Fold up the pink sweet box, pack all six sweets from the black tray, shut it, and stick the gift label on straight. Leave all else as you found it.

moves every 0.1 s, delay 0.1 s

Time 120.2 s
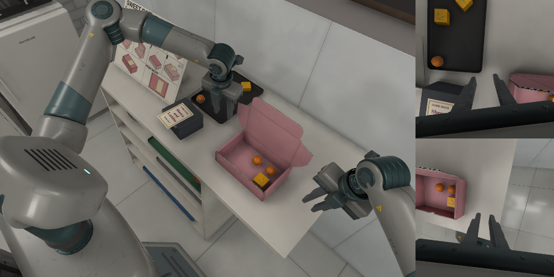C554 R569685326482597519567526430022e589637230 L510690417507599513587500450044e424608428

L504503560501460500500
L504504560501460500500
L504505560501460500500
L504505560502460500500
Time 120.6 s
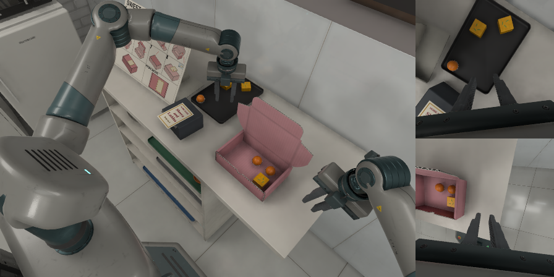C554 R569685326482597519567526430022e589637230 L512691438500599514600501495044e428610428

L504504560502460500500
L504504558502461500500
L505503555502463500500
L505504552502465500500
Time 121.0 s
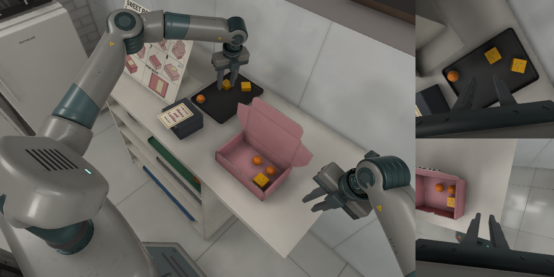C554 R569685326482597519567526430022e589637230 L514693459493599513591501542044e437615427

L503503540502473500500
L501502523501484499500
L500500509501493499500
hold
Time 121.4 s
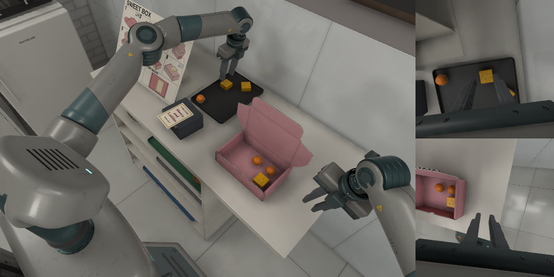C554 R569685326482597519567526430022e589637230 L515695473488599510572502570044e449623423

hold
hold
hold
L499499499
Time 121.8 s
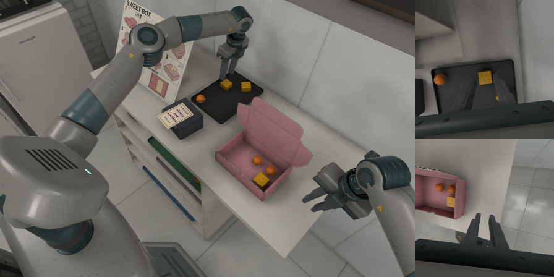C554 R569685326482597519567526430022e589637230 L515694474489599510570501571044e449623423

hold
hold
L499499498
hold
hold
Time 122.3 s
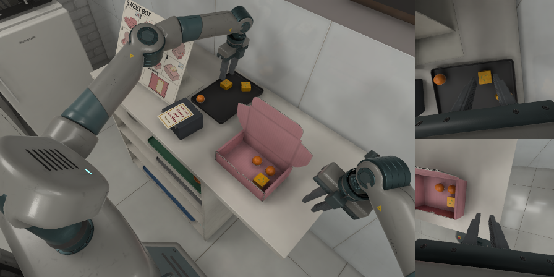C554 R569685326482597519567526430022e589637230 L515694474489599511571501571044e449623423

hold
L498509500500501500512
L498519499500502500500
L498528499
L499529499e504513500
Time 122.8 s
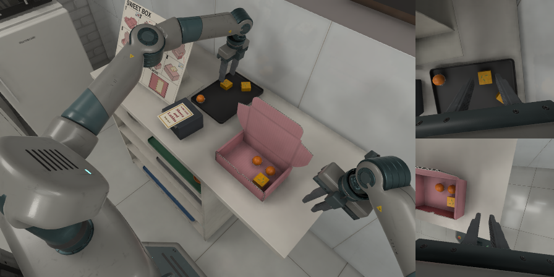C554 R569685326482597519567526430022e589637230 L515697474489599511571501570056e449624424

L498525499e505512500
L499518499
L499511499
hold
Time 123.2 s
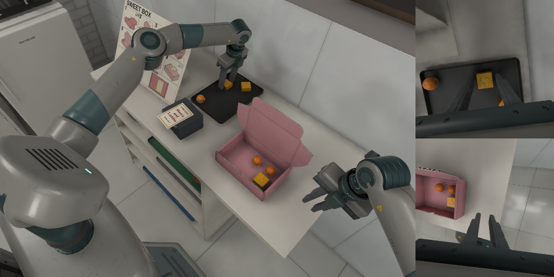C554 R569685326482597519567526430022e589637230 L515706474488599511572501570056e449628424

hold
hold
hold
L498499500500500500497
hold
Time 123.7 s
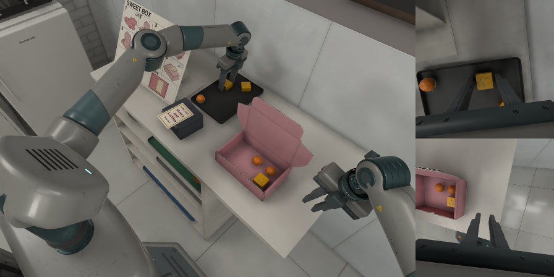C554 R569685326482597519567526430022e589637230 L515708474489599511572501570056e449628424

L498499499500500500497
hold
L499499499501500500497
hold
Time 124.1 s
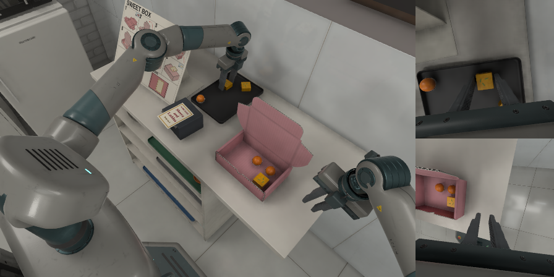C554 R569685326482597519567526430022e589637230 L515708474488599511572501570051e449628424

L499499500500500500497
hold
L498499499500500500497
hold
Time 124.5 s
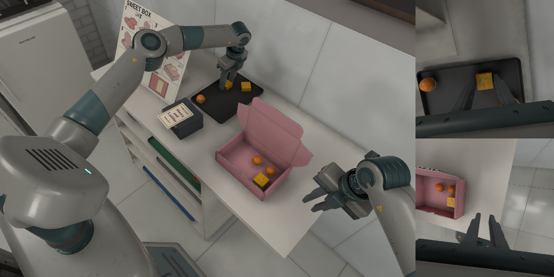C554 R569685326482597519567526430022e589637230 L515708474488599511572501570045e449628424

L498499499500500499497
hold
L499499499500500500497
hold
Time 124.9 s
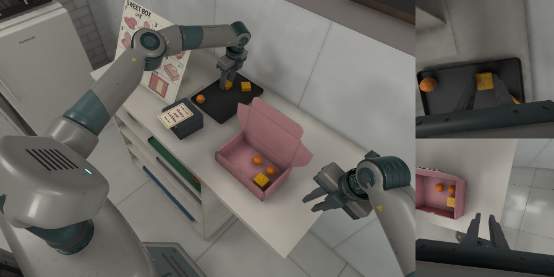C554 R569685326482597519567526430022e589637230 L515708474489599511572500570040e449628425

hold
hold
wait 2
L498496500
L498490500
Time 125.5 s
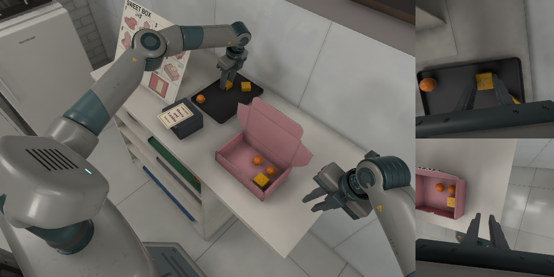C554 R569685326482597519567526430022e589637230 L515708474488599511572501570039e449628424

L498476497500502499500
L498458491500504499500
L496454479500510500500
L493464464500519500500
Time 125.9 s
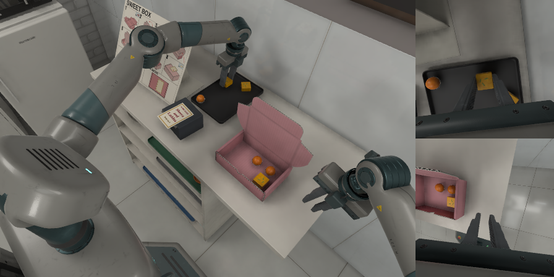C554 R569685326482597519567526430022e589637230 L515699472490599512574500567039e446621425

L489480451500528500500
L488490443499534500500
L487494438499536500500
L488495435499538500500e471484504
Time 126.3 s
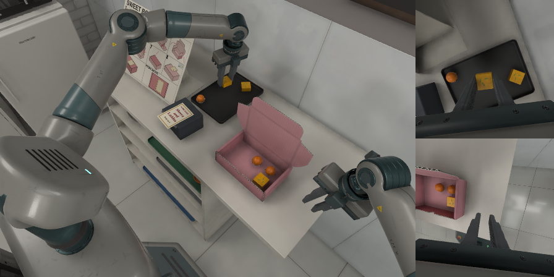C554 R569685326482597519567526430022e589637230 L513692459493599515589500545039e435613427

L488496434499538500500e475485502
L487496434499538501500
L487497434498538501500
L487496434498539501500
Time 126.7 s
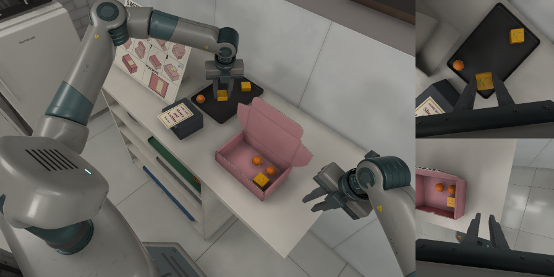C554 R569685326482597519567526430022e589637230 L509690437500599517600500502039e425607428

L488497434498539500500
L487496434499539500500
L490496434499537500500e500493497
L497497433499534501500
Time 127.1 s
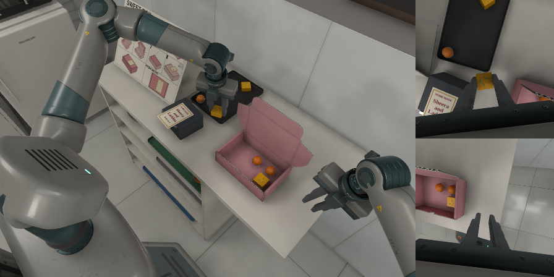C554 R569685326482597519567526430022e589637230 L505689415507599515591500458039e420606428

L509498434499528501500
L525499437499518501500
L538500442e557494478
L546500444499503500500e564494472
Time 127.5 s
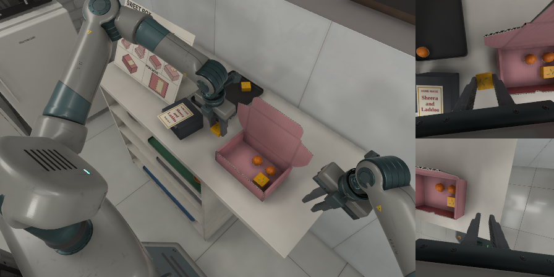C554 R569685326482597519567526430022e589637230 L507688393511599512571501430039e427603425

L549500446e564496468
L549500446e563499465
L544500452e555502466
L529500467e536503477
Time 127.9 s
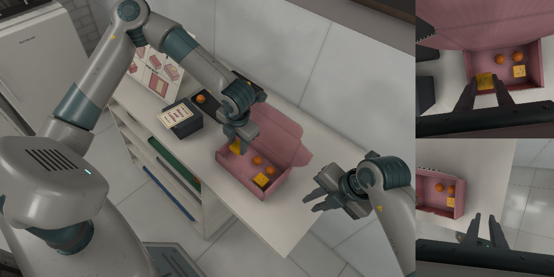C554 R569685326482597519567526430022e589637230 L523689374510599511569501428039e449600414

Le517503489
hold
hold
hold
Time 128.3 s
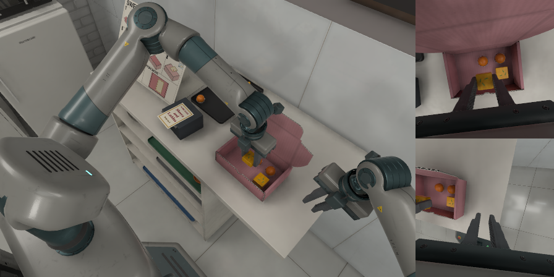C554 R569685326482597519567526430022e589637231 L531689366510599511569501428039e458600408

hold
hold
hold
L499499501
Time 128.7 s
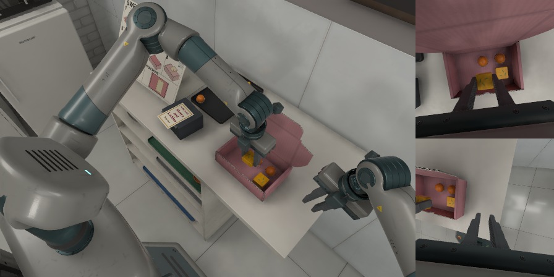C554 R569685326482597519567526430022e589637230 L531689366511599511569500428039e458600408

hold
L499499501
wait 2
L498516500
L498532500
